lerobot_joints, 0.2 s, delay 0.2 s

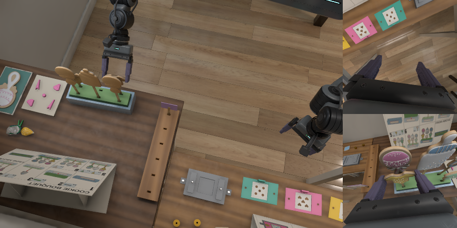R joints 40 97 -109 109 28 -4 -104, 342 -521 213, 75 11 -65, 15 -99 1, 77. L joints -3 13 -28 121 41 -112 144, 361 156 222, 3 -10 -99, -47 -88 7, 94. Torso joints 655. Base. Camera 767 -154 1194, -34 -12 -93, -34 94 1
{"right_j1.pos": 40.2, "right_j2.pos": 97.4, "right_j3.pos": -109.2, "right_j4.pos": 109.3, "right_j5.pos": 27.7, "right_j6.pos": -3.7, "right_j7.pos": -103.7, "right_grip.pos": 82, "left_j1.pos": -2.8, "left_j2.pos": 13.3, "left_j3.pos": -28.3, "left_j4.pos": 120.7, "left_j5.pos": 41.0, "left_j6.pos": -112.3, "left_j7.pos": 143.9, "left_grip.pos": 100, "t1.pos": 655.2, "forward.pos": 0.0, "left.pos": 0.0, "turn_left.pos": 0.0}

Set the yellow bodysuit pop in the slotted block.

{"right_j1.pos": 39.3, "right_j2.pos": 95.4, "right_j3.pos": -110.1, "right_j4.pos": 107.4, "right_j5.pos": 29.6, "right_j6.pos": -3.7, "right_j7.pos": -103.6, "right_grip.pos": 74, "left_j1.pos": -2.8, "left_j2.pos": 13.3, "left_j3.pos": -28.3, "left_j4.pos": 120.7, "left_j5.pos": 41.0, "left_j6.pos": -112.3, "left_j7.pos": 143.9, "left_grip.pos": 100, "t1.pos": 655.3, "forward.pos": -0.1, "left.pos": -0.1, "turn_left.pos": 0.0}
